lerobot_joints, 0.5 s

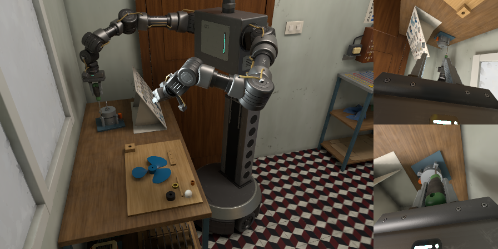R joints 99 20 -129 49 -66 30 -120, 672 -345 230, 0 0 -100, 89 -46 0, 33. L joints 71 42 -62 102 -63 17 60, 531 114 327, 0 -78 -62, 100 0 0, 40. Torso joints 850. Base. Camera 1038 1063 842, -48 -71 -52, -82 57 -2
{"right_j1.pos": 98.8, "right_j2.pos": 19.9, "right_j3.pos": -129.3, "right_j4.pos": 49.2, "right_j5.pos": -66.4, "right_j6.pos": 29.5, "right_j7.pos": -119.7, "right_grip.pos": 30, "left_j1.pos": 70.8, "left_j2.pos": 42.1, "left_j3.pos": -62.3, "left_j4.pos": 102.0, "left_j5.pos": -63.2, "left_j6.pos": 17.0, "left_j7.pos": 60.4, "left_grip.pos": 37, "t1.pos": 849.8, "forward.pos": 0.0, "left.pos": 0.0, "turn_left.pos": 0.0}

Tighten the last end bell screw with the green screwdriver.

{"right_j1.pos": 96.4, "right_j2.pos": 19.8, "right_j3.pos": -125.0, "right_j4.pos": 45.9, "right_j5.pos": -69.4, "right_j6.pos": 27.0, "right_j7.pos": -118.5, "right_grip.pos": 18, "left_j1.pos": 70.9, "left_j2.pos": 41.9, "left_j3.pos": -62.4, "left_j4.pos": 101.7, "left_j5.pos": -63.2, "left_j6.pos": 17.0, "left_j7.pos": 60.3, "left_grip.pos": 37, "t1.pos": 849.1, "forward.pos": 0.1, "left.pos": 0.0, "turn_left.pos": 0.0}
